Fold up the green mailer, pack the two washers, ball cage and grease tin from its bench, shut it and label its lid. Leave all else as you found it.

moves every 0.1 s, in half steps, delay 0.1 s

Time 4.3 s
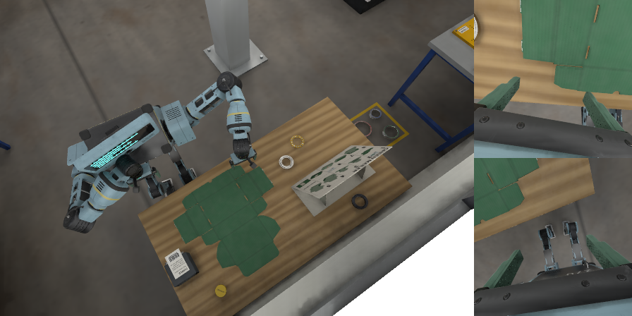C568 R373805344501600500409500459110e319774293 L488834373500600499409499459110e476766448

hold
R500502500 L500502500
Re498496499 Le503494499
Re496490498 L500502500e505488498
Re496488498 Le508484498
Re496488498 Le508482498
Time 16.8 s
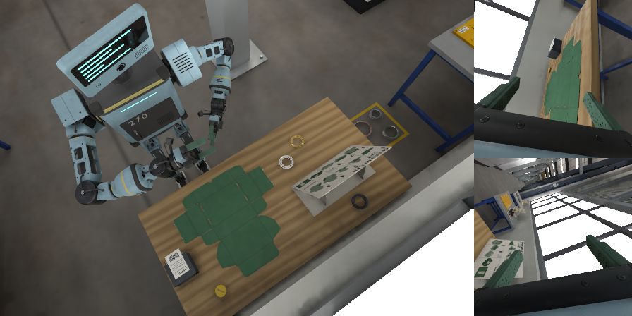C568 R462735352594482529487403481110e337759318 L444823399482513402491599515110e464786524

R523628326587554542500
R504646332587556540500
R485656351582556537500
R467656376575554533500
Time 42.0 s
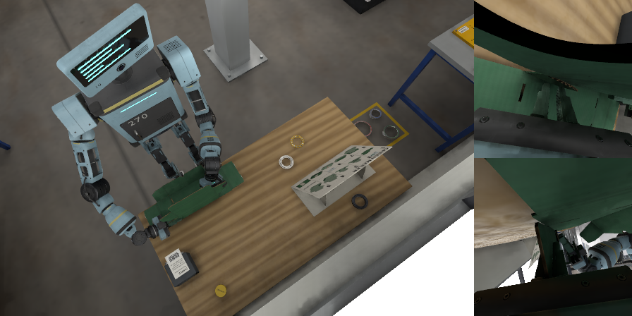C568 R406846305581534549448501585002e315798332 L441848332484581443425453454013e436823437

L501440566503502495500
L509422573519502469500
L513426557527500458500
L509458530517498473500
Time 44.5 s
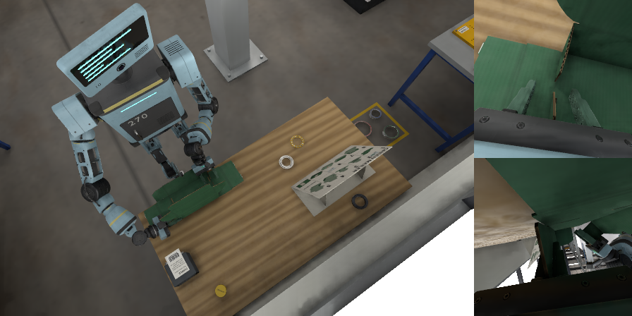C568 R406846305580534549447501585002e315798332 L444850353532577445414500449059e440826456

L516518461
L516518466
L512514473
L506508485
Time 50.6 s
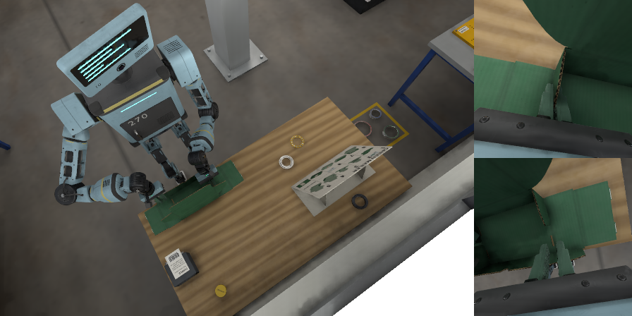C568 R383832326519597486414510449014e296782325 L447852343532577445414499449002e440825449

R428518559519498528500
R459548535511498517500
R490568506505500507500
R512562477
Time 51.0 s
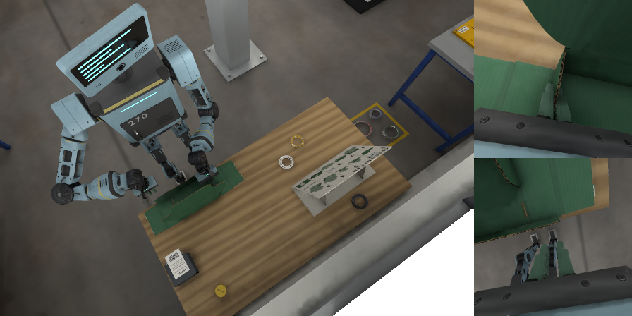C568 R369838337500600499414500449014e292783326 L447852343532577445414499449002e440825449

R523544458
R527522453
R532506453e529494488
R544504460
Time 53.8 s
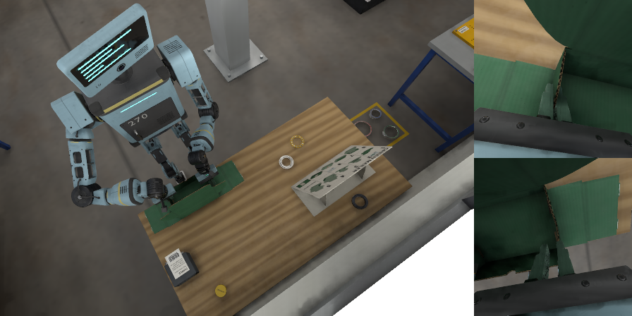C568 R393833326501600499414501449016e311782322 L447852343532577445414499449002e440825449

R423452449491504461533e348460509
R424456452491502461500
R424470450495504463500 L502504501497500501500
R424490448502504467500 L502504501495500504500
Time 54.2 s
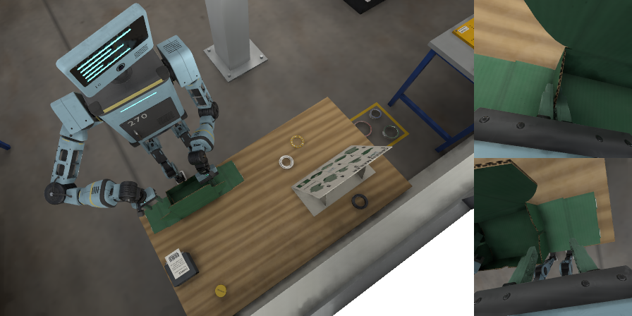C568 R378824317526596493415519450056e286775325 L447852343532577445414499449002e441825449

R422506447507502470500 L502504501493500510500e511500513
R423518445509502471500 L504504502490498515500
R423524445509504471500 L504504502488498518500
R425528446509504471500 L504504502487500520500
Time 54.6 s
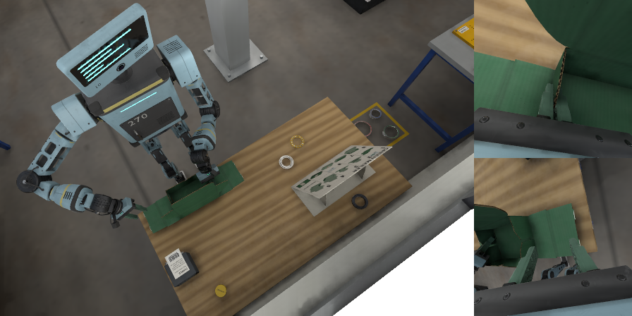C568 R361824306549587495422541453056e263765335 L448852343526577442414490449002e442825452

R443544458507504479500 L504504502487500520500
R469566477503502486500 L504504502488498518500
R496588495 L504504502491498513500
R507592504501500498500 L502504501494500508500
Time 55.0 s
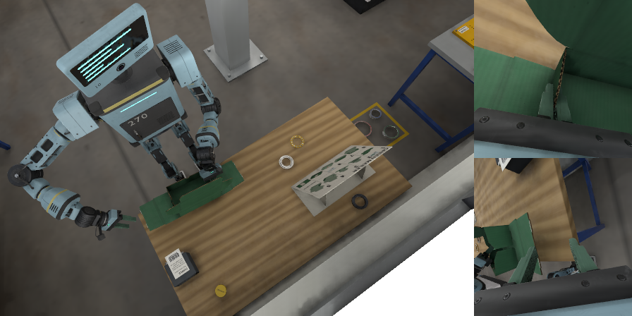C568 R348837296563577497429557458056e258765340 L449852344514574435418472451002e444825457

R508560506 L502504501495500504500
hold
L500504500
hold
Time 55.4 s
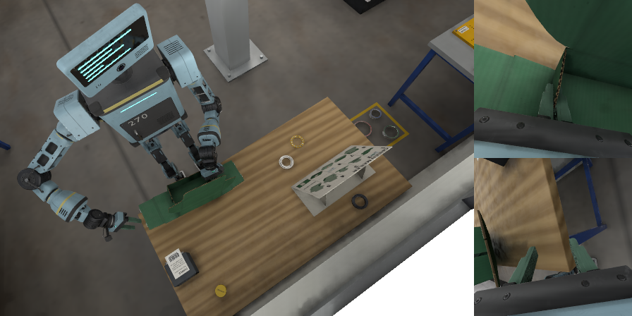C568 R349847297564577498429557458056e260770340 L449852344512573433418469451002e444825458

hold
hold
R524500515
R548498528e516506488
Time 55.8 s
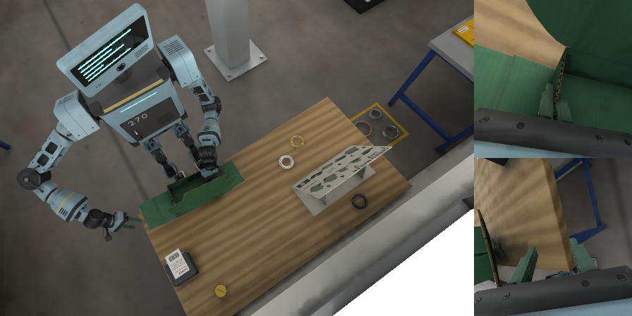C568 R350847297563577498429557458056e260770340 L449852344512573433418469451002e444825458

R557496533
R552496530
R531498519502500501500 L498504499504500493500
R511498506503498504500 L496504498509500484500
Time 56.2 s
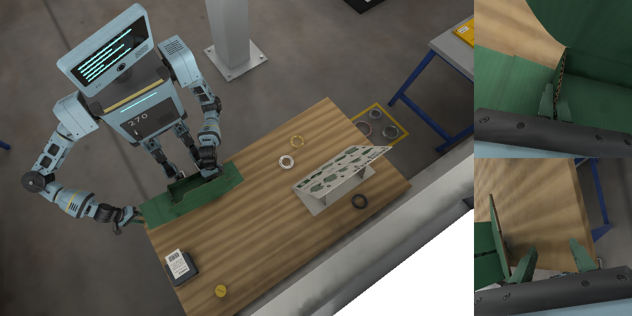C568 R361846304563577498429557458056e263772338 L449852344513574434418470451002e444825458

R504498502502498505500 L496504498511500479500
R509496505502498505500 L495504497512500477500
R520488513502498505500 L496504498512500477500
R533482520500498504500 L496504498510500481500
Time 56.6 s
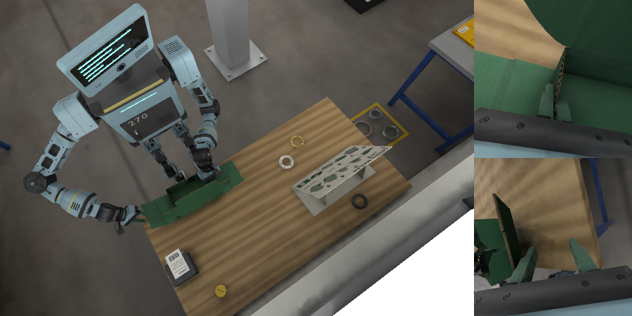C568 R364845306560580500427554458056e266773336 L448852344526577441415490449002e442825452

R548470528500498504500 L496506498509500484500
R559460534502496505500 L498506499507500488500
R561462535502496505500
R555468529502498505500
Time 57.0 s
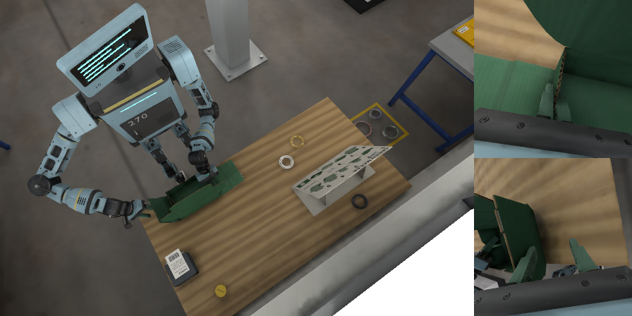C568 R374839312557582502427552456056e270775334 L448852343532577445414499449002e441825450

R548478526502498505500
R543486525503498504500
R543494525504500497500
R543502525505500496500
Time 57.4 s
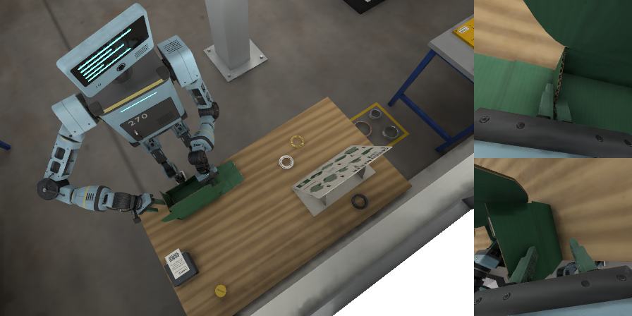C568 R384834318554584504426550456056e278778330 L448852343532577445414499449002e441825449

R538510523503500495500e528516495
R534516521501500498500
R527522517499500502500
R522524514497498505500
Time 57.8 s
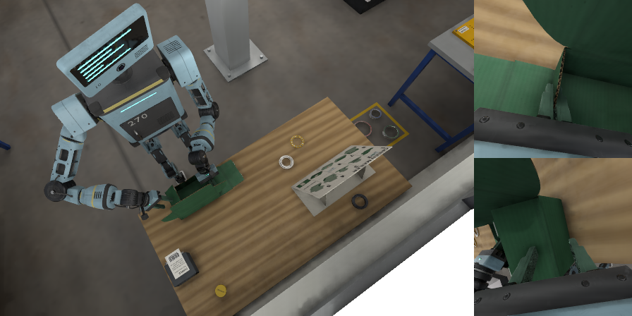C568 R392837322556583505426552457055e284782329 L448852343532577445414499449002e441825450

R522522514491500509500
R526520514484504512500
R521526507476506519500
R512534495467506523500
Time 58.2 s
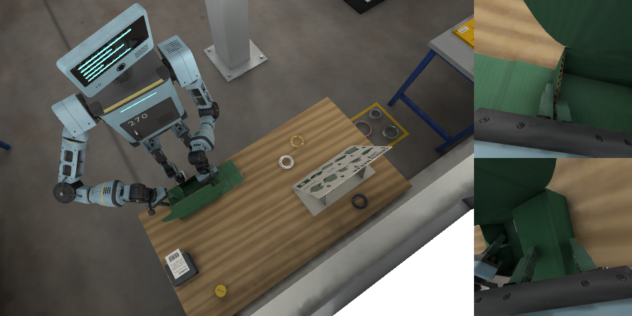C568 R397842325547588494421539453056e294788329 L448852343532577445414499449002e441825449

R506534485462506525500
R501532480462504525500
R494530477464504521500
R491526475468502517500e528510503
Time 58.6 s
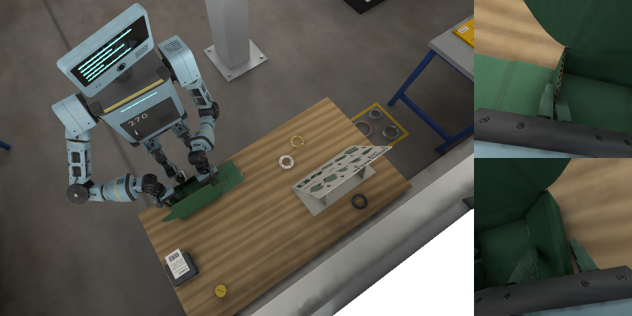C568 R398848322533590470415514449056e303792329 L448852343532577445414499448002e441825449

R489520478478502511500e516504500
R492514485487500507500
R495508493
R496502498
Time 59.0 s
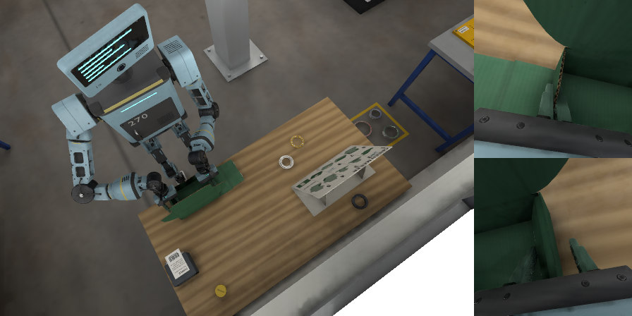C568 R396852318526587457414501449056e306793329 L448852343532577445414499448002e441825449

hold
hold
R498502499499502502460
R498502499499502502460
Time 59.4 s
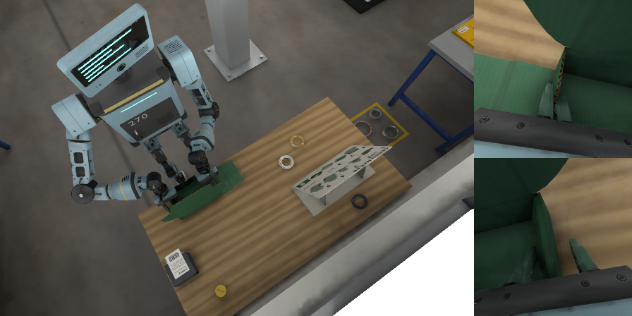C568 R396852318525587457414500449048e306794330 L448852343532577445414499449002e441825449

R501500498500500500460
R497502496500500500466
hold
hold
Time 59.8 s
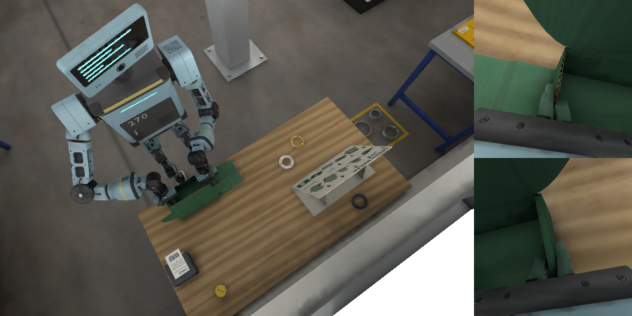C568 R396851318526586457414501449009e306793330 L447852343532577445414499449002e441825449

hold
hold
R501512503502500501497
R501518503
R501524503
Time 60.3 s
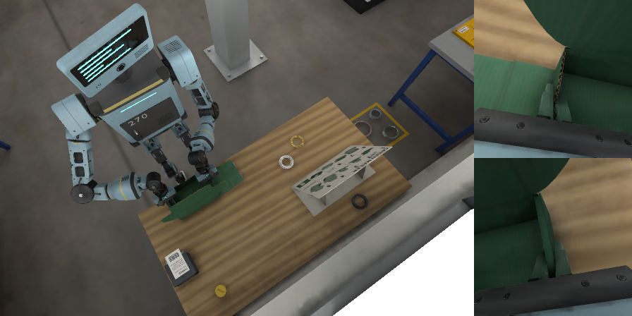C568 R395851318526586457414500449009e306793329 L447852343532577445414499449002e441825449

R501530503502502501509
R501534503
R503522499500502500509
R503518499500500500500
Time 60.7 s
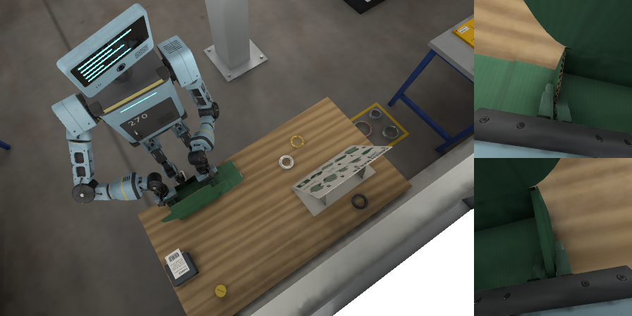C568 R395854318525587457414500449010e306794330 L447852343532577445414499449002e441825449

R503516499
hold
hold
L501502498500500500500
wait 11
R503514499498500499490 L501502498500500500540
L501502498500500500540
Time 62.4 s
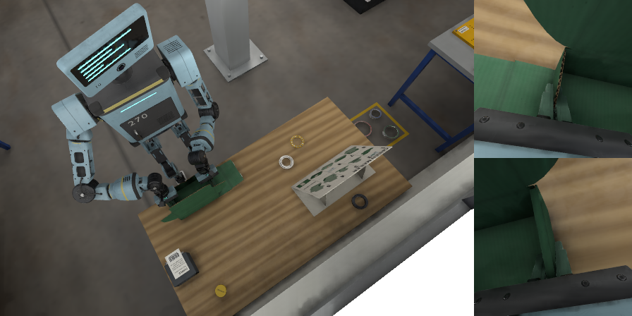C568 R395854318524587458414500449010e307794330 L447852343532577445414499449002e441825449

L501502498500500500540
L501502498500500500535
hold
hold
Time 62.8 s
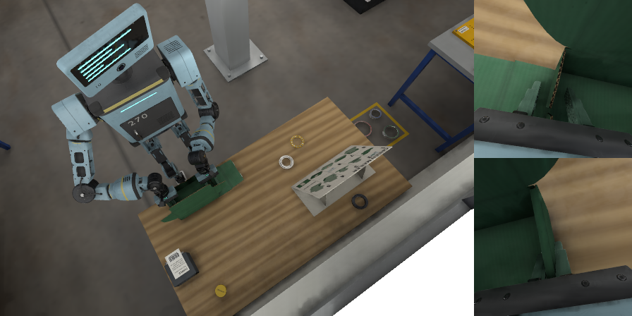C568 R395854318524587458414499449009e307794330 L447852343532577445414499449050e441825449

L500496500
R503510499 L493464521503500499500
R500504500500500500500 L486426547507500504500
R500502500 L486404556516502517500
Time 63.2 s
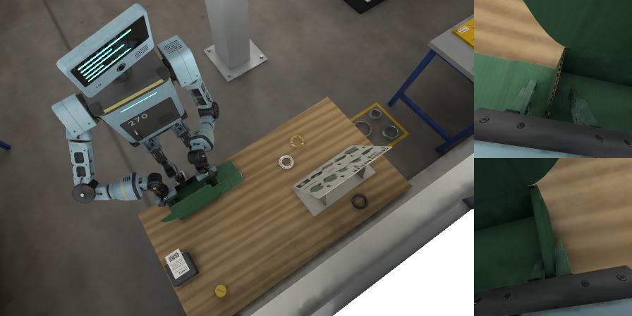C568 R395854318524587458414499449009e307794330 L447849345532577445414499449056e441825450

L493402555524502531500
L522420548523502537500
L552442544518504539500
L566454542513506539500e556478485
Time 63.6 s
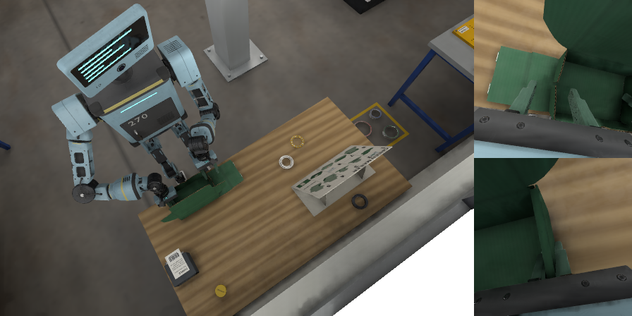C568 R395854318525587458414500449009e306794330 L447829357515589457414490450056e443824446

L569458541512504536500e584470500
R500502500501500498500 L575480542502502530500e591470542
R500502500504500493500 L580506541487498525500e580476588
R500502500507502488500 L579522543481496522500e556482603
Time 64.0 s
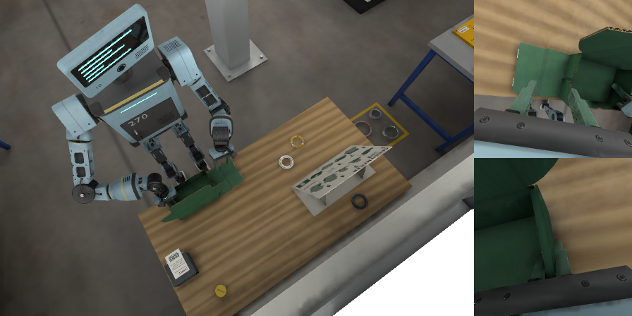C568 R395854318525587458414500449009e306794330 L462822366490592463417471452056e459818448

R498502499509502484500 L578522542480496521500e524490586
R498502499510500481500 L579522540480496521500
R498502499511500479500 L575526538481498519500
R498502499511500479500 L551544527486498513500
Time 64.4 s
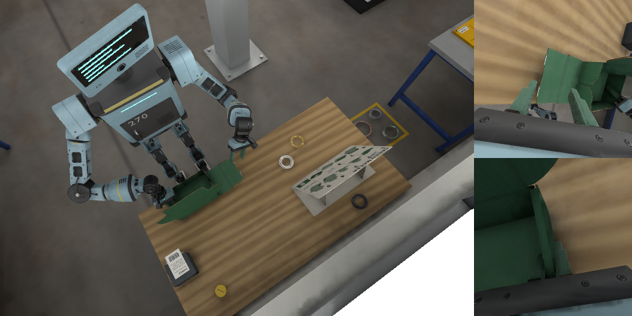C568 R395854318534587464414513450009e300794331 L480826375476583449425451455056e467816467

R498502499509500482500 L523568512492498507500
R498502499508500486500 L500586500
R498502499506500489500 L491590495499500502500
L492560498
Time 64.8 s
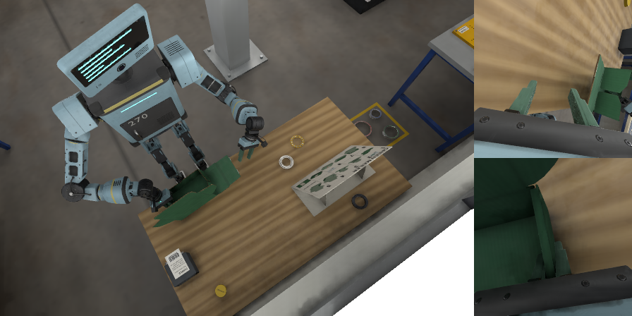C568 R395854318546584470417528452009e294793332 L487840378471577443430442459056e463818473

L496522500
hold
hold
hold
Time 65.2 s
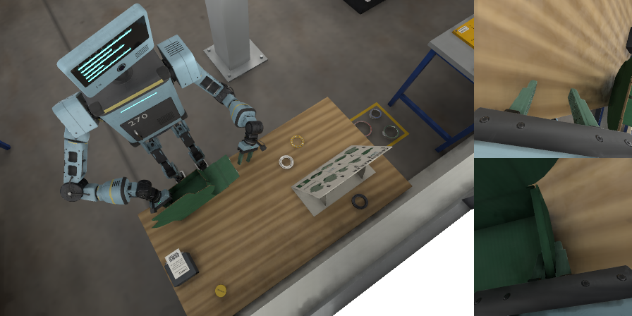C568 R395854318547583471417530452009e293793332 L486847378470577443430442459056e460819473

hold
L478500486
L458498473
L449496468
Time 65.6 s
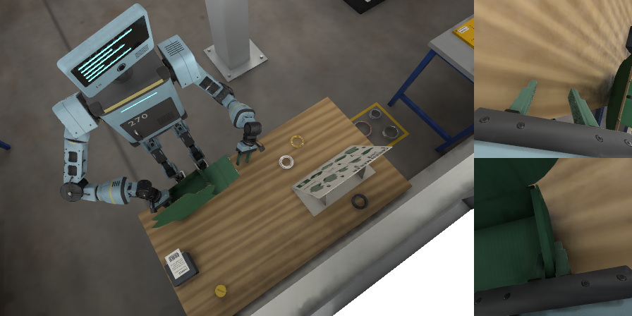C568 R395854318547583471417530452009e293793332 L481847375470577443430442459056e458820472

L453496470e477512479
R502502501494500506500 L471498482503502499500
R502502501490498515500 L492498494505502498500
R504502502487498520500 L496498498505502498500
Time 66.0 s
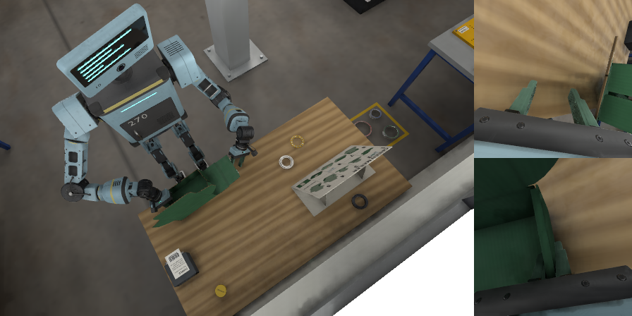C568 R395854318544584469417526451009e294793332 L475846371470578444429443458056e456822469

R504502502486500522500 L489496494505502498500
R502502501486500522500 L480490487505504498500
R502502501487500520500 L467482480504504500500
R503502499490500515500e531500494 L454470471504502500500
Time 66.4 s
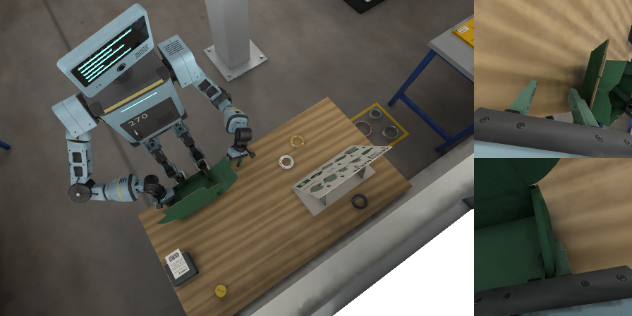C568 R395854318530587461414507450009e302795331 L471844369470580448427445458056e457821466

R503502499493500510500 L444462465505502498500
L442462464505502498500
L445468466505502498500
L452478472507502499500
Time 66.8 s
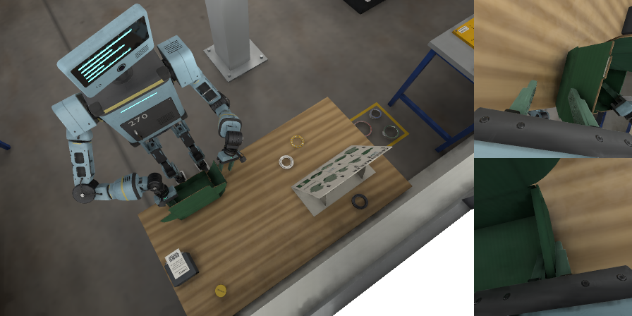C568 R395854318524587458414500450009e306795330 L460837362470582452426448457056e455822459

L457488475
L459496476501502503500
L459502476497502505500
L463510476497500505500
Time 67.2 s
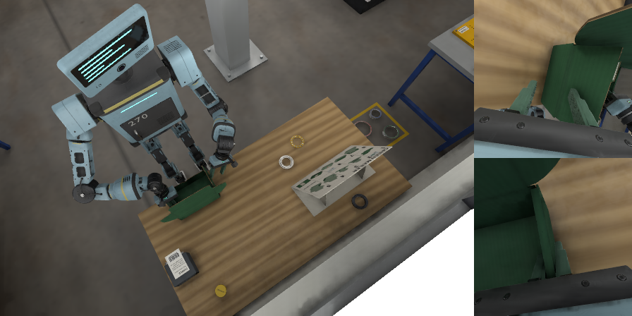C568 R395854318524587458414500450009e306795330 L449834356468583454426448457055e452822450

L467518480
L472522485501500498500
L477526488504500493500
L476522485504500488500
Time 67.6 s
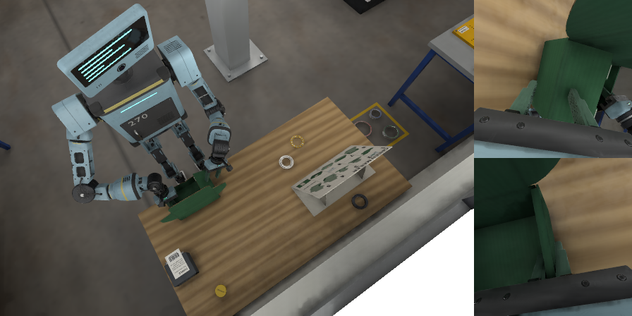C568 R395854318524587458414499450009e306794330 L443838353470584454426449456056e448823449

L475520484503498481500
L485526485505496469500
L498534487507494461500
L510536490506494455500
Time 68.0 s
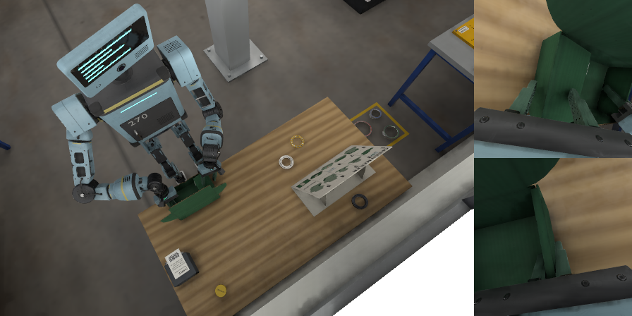C568 R395854318524587458414499450009e307795330 L440843350486589456419464453056e446823447

L518534492502496454500
L523530494502496458500
L527526496500498466500
L523520499500500475500
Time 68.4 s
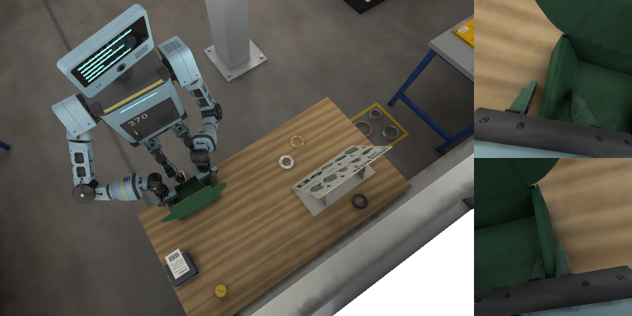C568 R395854318524587458414500450009e307795330 L444850347518588457414493450056e446823445

L519514503501500485500
L510508503
L504504500
hold
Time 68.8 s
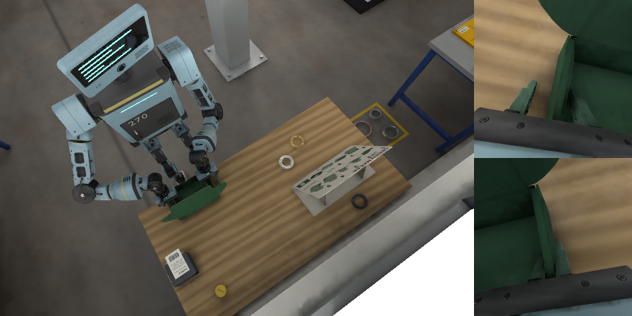C568 R395854318524587458414500450009e307795330 L446851348524587457413499450056e446823446

hold
L502502501501498498460
L502502501501498498460
L504502502500500500460
L510502503501500498463
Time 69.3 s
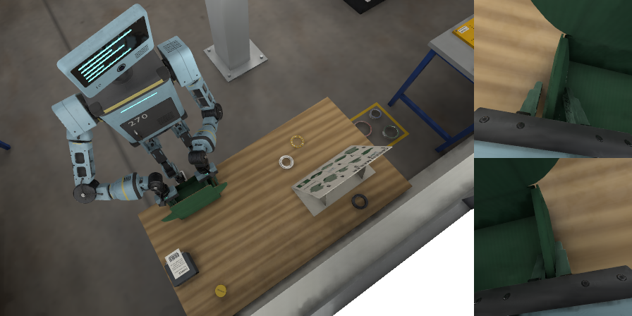C568 R397854319525587458414500450009e308795330 L444851347523587456413498450026e446823446

hold
hold
hold
R496502495
hold
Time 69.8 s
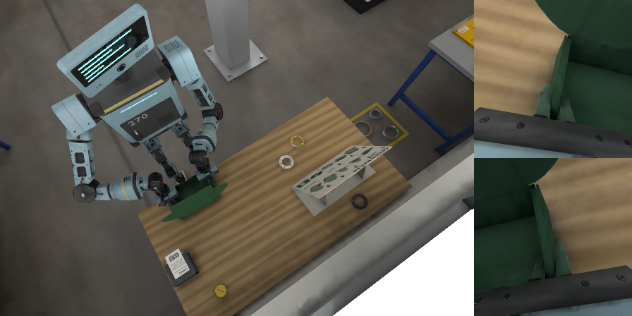C568 R396854319524587458413500450009e307795330 L446851348524587456413499450009e446823446

hold
L504510502501498498509
L504516502
L504522502
L503524504
L503524504503498499509
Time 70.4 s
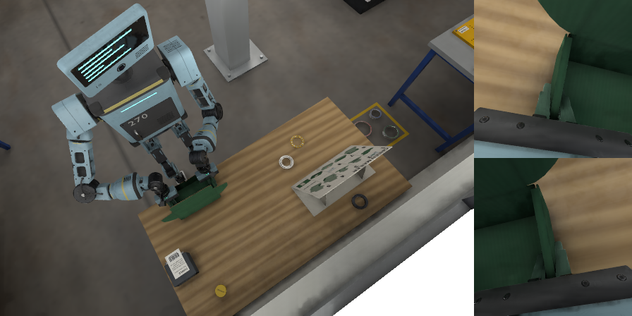C568 R396854319524587458414500450009e307795330 L446853347524586456413499450010e446823447

L503522504
L504518502
hold
hold
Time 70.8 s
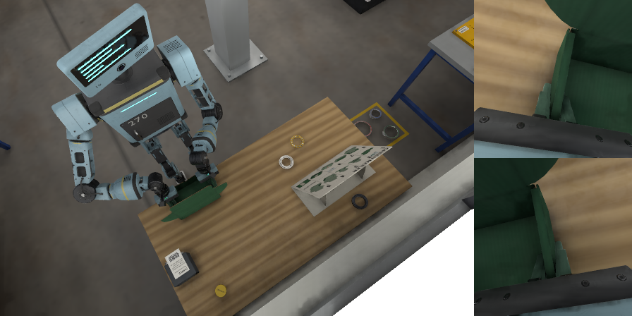C568 R396854319524587458413500450009e307795330 L446854348524587457413499450010e446823446

R516498500500500500500 L517504502500500500490
R538494502 L537494504
R563494504 L562492504
R580496507 L579494506
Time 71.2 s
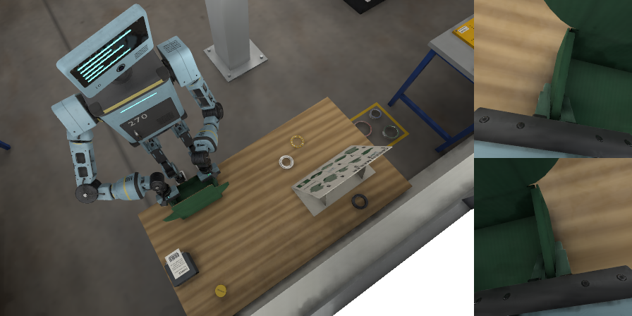C568 R399854319524587458414500450009e311796330 L449854348524587457413499450009e448823447

R586500510e586504512 L586498510
R583500510e584500513 L581500509
R564504507e567500515 L564502507
R544508507 L543508505
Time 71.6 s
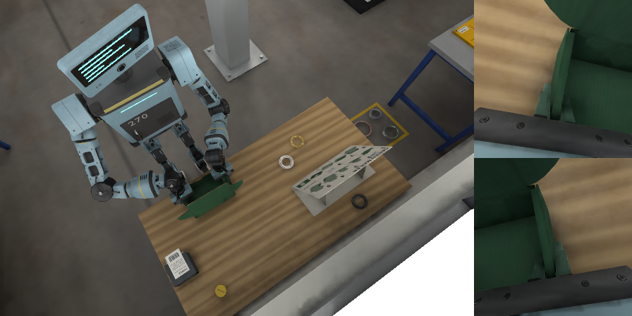C568 R418853320524587458414500450009e328797333 L467853350524587457413499450009e457820450

R521504502 L521504502
hold
L500500500
hold
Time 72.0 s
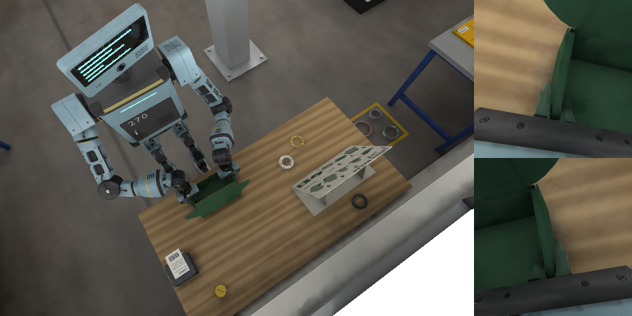C568 R424854321524587458414500450009e334797335 L473854350524587457413499450009e459819451

R499504502500500500540 L500500500497500501540
R499504502500500500540 L500500500497500501540
R499504502500500500540 L500502500500498500540
R500504500500500500533 L500504500500500500528
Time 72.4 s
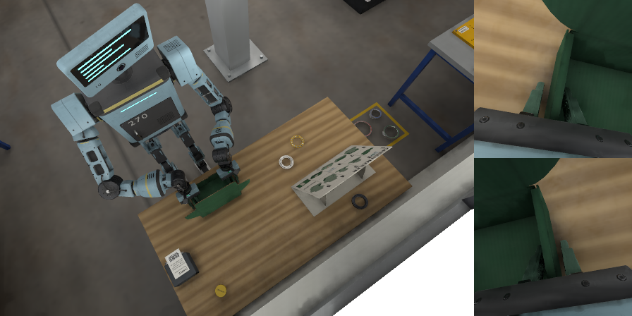C568 R424854321524588458414500450042e334797335 L473854350524587457414498450046e459819451

L500502500500500500500
hold
R496496503 L498496504
R487458516501502503500 L491456518503500499500
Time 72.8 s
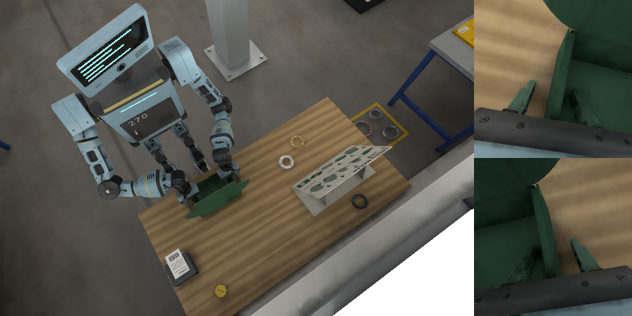C568 R424854321524588459414500450060e334797335 L473854350523587457414498450060e459819451

R477414531504502502500 L485412537506500501500
R470390539504500502500e486468472 L480392546507500504500
R476396537505498503500e500466475 L486398552507500504500
R525420520506496506500e541468490 L519420567
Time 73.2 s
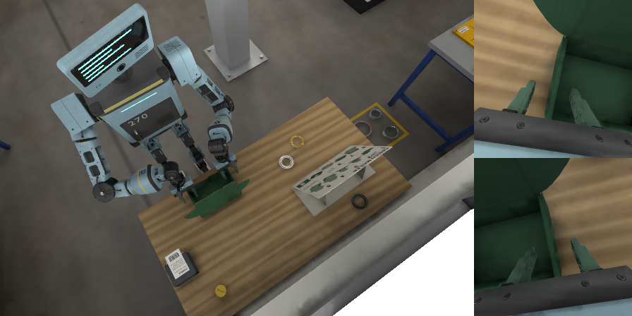C568 R418836328523589461414500450060e332793331 L470836359522589460413499450060e462818452

R579446501508496506500e583466506 L557444585500502500500
R605456495508494506500e601462515 L575462597496504498500
R599458494507494504500e593460518 L576470600496504498500
R558472497 L574478599496504498500
